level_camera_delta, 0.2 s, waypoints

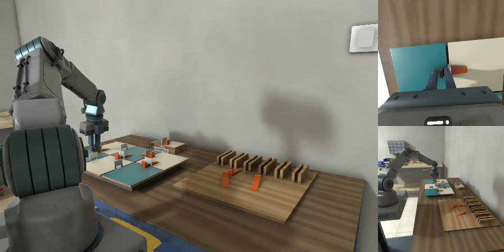R -418 318 1074, -15 98 12, 60 -1 80, 17. Base. Camera 1202, 0 21 98, 100 2 0

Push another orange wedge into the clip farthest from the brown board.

R501498501500500500505 B500500500
